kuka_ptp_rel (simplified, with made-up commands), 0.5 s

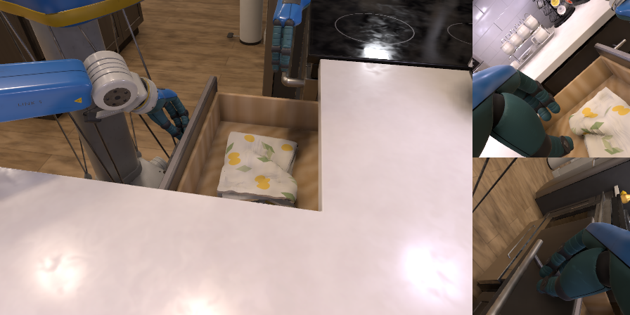R joints 26 62 -62 126 70 -40 -65, 355 -85 829, 36 16 -92, -41 91 0, 0, tips 15 42 125, 21 60 126, 4 51 125. L joints 94 69 -119 119 59 3 27, 491 89 963, 11 -25 -96, -39 88 -27, 34, tips 15 -22 124, 21 -71 126, 4 -71 125. Torso joints 656. Base. Camera 771 -475 1289, -41 60 -69, 82 57 0

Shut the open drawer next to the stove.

R: PTP_REL {A1 1.65, A2 -3.80, A3 0.30, A4 -5.00, A5 -0.51, A6 3.14, A7 -4.15}
R: GRIP(0.1)
R: SET_thumb({thumb_x 0.4, thumb_y 9.2, thumb_z -3.7})
R: SET_index({index_x 0.1, index_y -8.3, index_z -2.4})
R: SET_middle({middle_x 0.2, middle_y -2.9, middle_z -1.6})
L: GRIP(33.9)
